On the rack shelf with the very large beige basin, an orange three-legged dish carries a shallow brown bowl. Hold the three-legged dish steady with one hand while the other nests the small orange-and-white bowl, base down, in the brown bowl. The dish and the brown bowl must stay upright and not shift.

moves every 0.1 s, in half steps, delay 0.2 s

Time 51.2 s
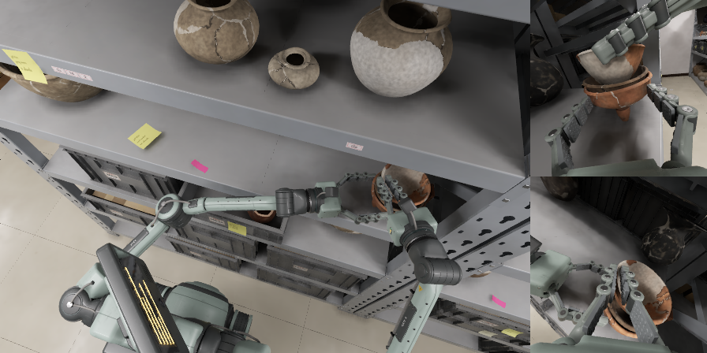C560 R573673345490539591597485518007e558714238 L574691346599503510510500401099e434720347

R503518502493500502500
L501500498
R500502500
R500498500498500499500
hold
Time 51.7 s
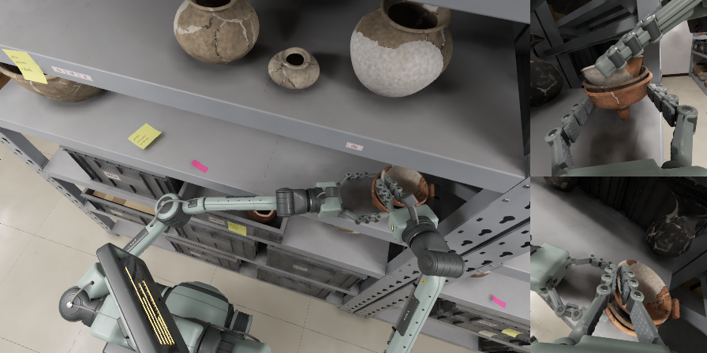C560 R574676345489544589597487518007e557712239 L574691346599503510510500401099e434720347

hold
hold
hold
R500500500
hold
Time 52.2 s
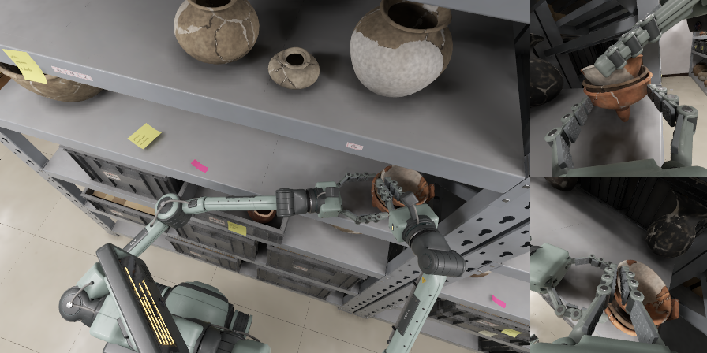C560 R574676346489544589597487518007e557711239 L574691346599503510510500401099e434720347

hold
R498502499
R498504499 L503498500e501490496
R498504499 Le498488496
R497502498
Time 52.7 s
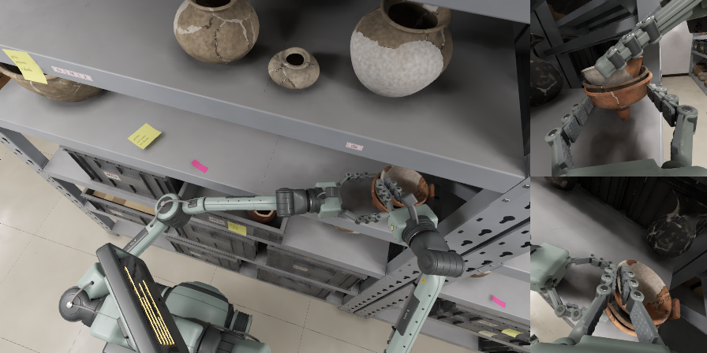C560 R574677346489544589597487518007e557712239 L574691346599503510510500401099e434719347

L500500500
R498500499500498500500
hold
L500500500
hold
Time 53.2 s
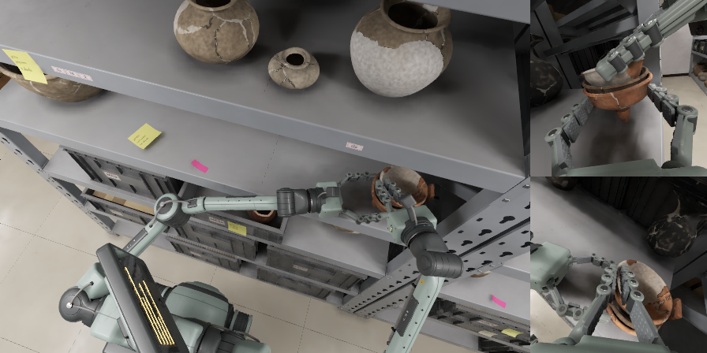C560 R574677345488544589597487519007e557713238 L574691346599503510510500401099e434719346

hold
R500502500
L502500501
R500502500
R500504500 L500500500
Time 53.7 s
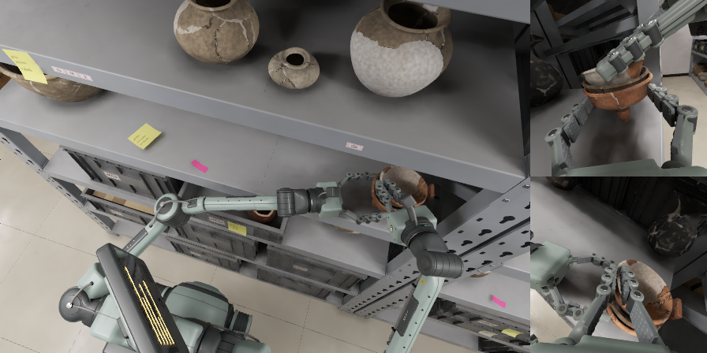C560 R574677345488544589597487519007e557713238 L575691346599503510510500401099e434719346

hold
hold
R498500499
hold
hold
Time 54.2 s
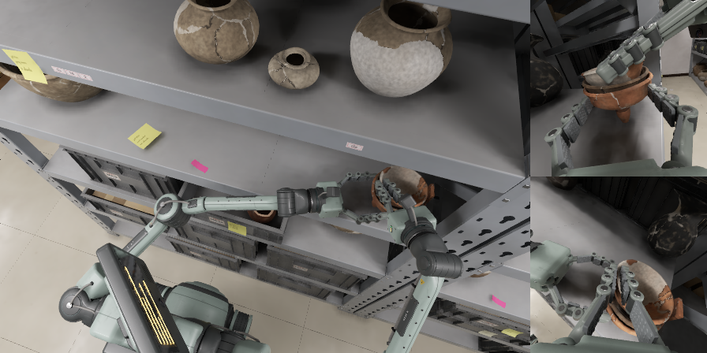C560 R574677345488544589597487519007e558713238 L575691346599503510510500401099e434719346

Le498490499
L503500500
hold
hold
R500500500500500500517 L500500500500500500497
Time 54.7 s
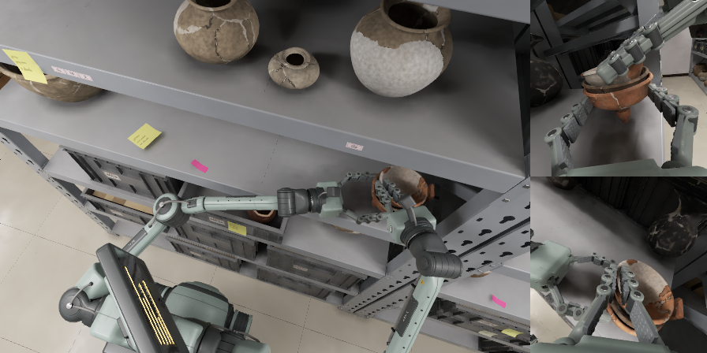C560 R574678345488544589597487519007e558714238 L575691346599503510510500401100e434717346

L500500500500500500496
L500500500500500500508
hold
hold
L503500500
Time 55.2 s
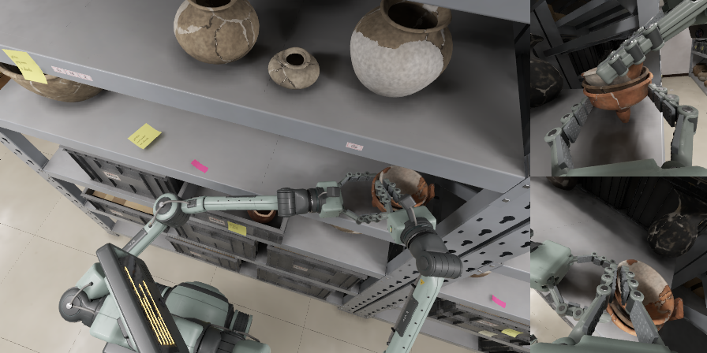C560 R574677345488544589597487519011e558714238 L575691346599503510510500401098e434718346

hold
hold
R500500500
R501488496
R501476488
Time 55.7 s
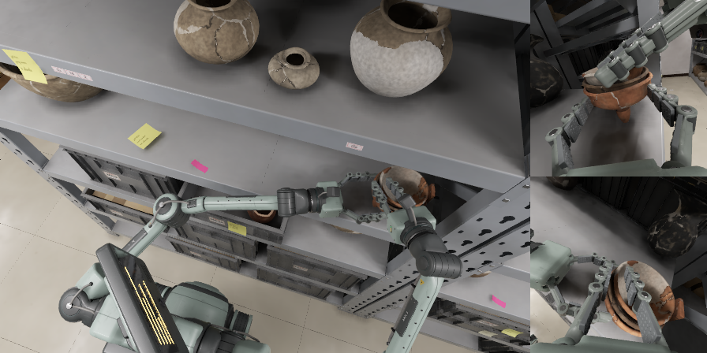C560 R573677345488544589597487519024e558714238 L575691346599503510510500401098e434717346

R504470468503500502500
R507468450506500502500
R512478431509500502500
R512488421512500501528 L502500501500500500518
R513494420513500502500 L503500500
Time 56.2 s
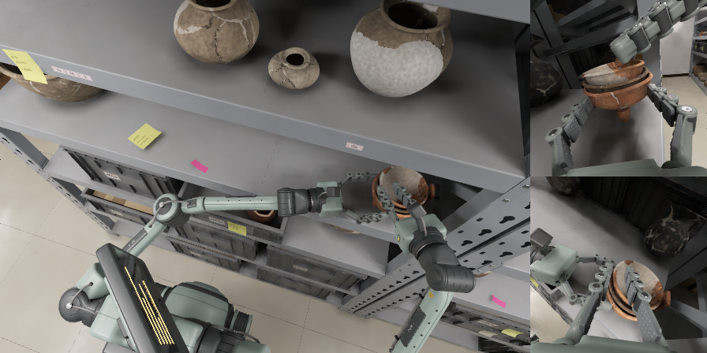C560 R575670332488539591597487518024e557714235 L575691346599503510510500401098e434717346

R510496427512500501540 L500500500
R508498446507500500540 L488500499
R504498465504500501540 L474498498
R499498484502500501540 L455494496
R501498496500500500530 L439492494e449494542
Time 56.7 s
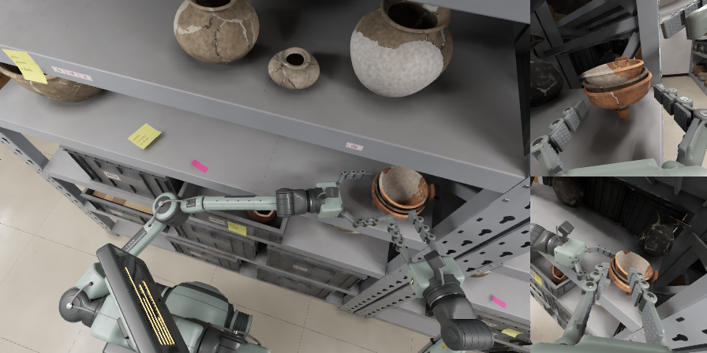C560 R577669318488531594598486517050e559726230 L572691345599503510510500401116e432718348

L432494494
R499500502 L433494492
L449496494
L468496496
L486498499
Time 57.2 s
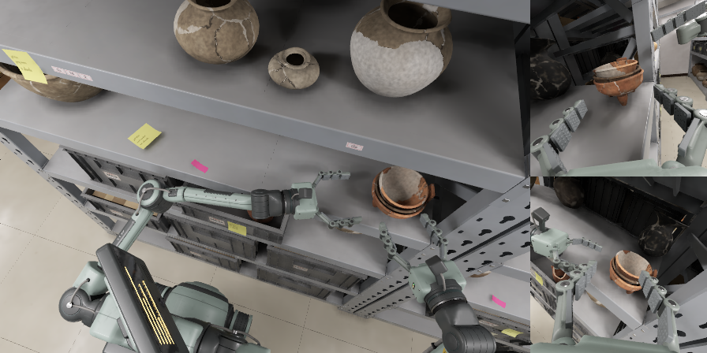C560 R577669317488531594598486517080e559726230 L555689344599503510510500401116e418718359

L496500499
hold
hold
hold
hold
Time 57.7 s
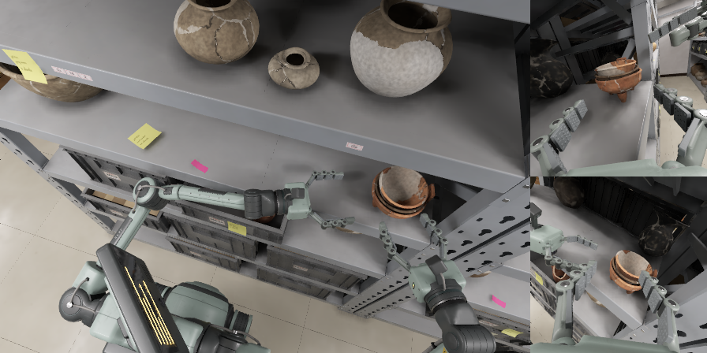C560 R577669317488531594598486517080e559726230 L554689344599503510510500401116e417718360

hold
hold
hold
hold
hold
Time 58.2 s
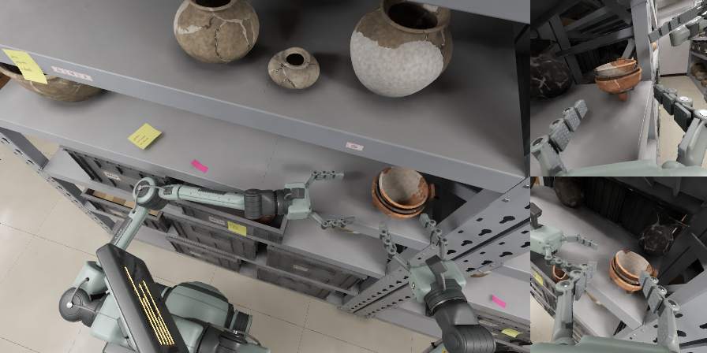C560 R577669317488531594598486517080e559726230 L554689344599503510510500401116e417718360

hold
hold
hold
hold
hold
hold
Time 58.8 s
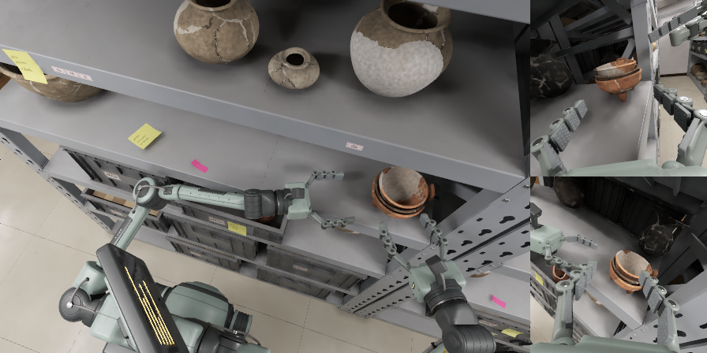C560 R577669317488531594598486517080e559726230 L554689344599503510510500401116e417718360

done
